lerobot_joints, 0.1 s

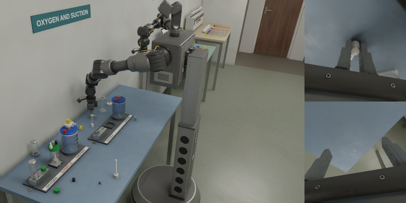R joints 110 53 -119 133 -73 0 -64, 389 -339 283, 0 0 -100, 78 -63 0, 98. L joints 74 2 -129 50 -49 11 -6, 586 136 21, 0 0 -100, 45 -89 0, 15. Torso joints 884. Base. Camera -401 1607 1052, 30 -84 -46, -93 -36 6
{"right_j1.pos": 109.6, "right_j2.pos": 53.3, "right_j3.pos": -118.9, "right_j4.pos": 132.9, "right_j5.pos": -72.8, "right_j6.pos": 0.0, "right_j7.pos": -64.4, "right_grip.pos": 89, "left_j1.pos": 74.3, "left_j2.pos": 1.5, "left_j3.pos": -128.7, "left_j4.pos": 49.8, "left_j5.pos": -49.5, "left_j6.pos": 10.7, "left_j7.pos": -5.7, "left_grip.pos": 14, "t1.pos": 883.8, "forward.pos": 0.0, "left.pos": 0.0, "turn_left.pos": 0.0}

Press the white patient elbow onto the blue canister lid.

{"right_j1.pos": 109.6, "right_j2.pos": 53.3, "right_j3.pos": -118.9, "right_j4.pos": 133.0, "right_j5.pos": -72.8, "right_j6.pos": 0.0, "right_j7.pos": -64.3, "right_grip.pos": 89, "left_j1.pos": 75.8, "left_j2.pos": 2.6, "left_j3.pos": -127.7, "left_j4.pos": 53.0, "left_j5.pos": -50.4, "left_j6.pos": 9.5, "left_j7.pos": -4.7, "left_grip.pos": 0, "t1.pos": 883.8, "forward.pos": 0.0, "left.pos": 0.0, "turn_left.pos": 0.0}
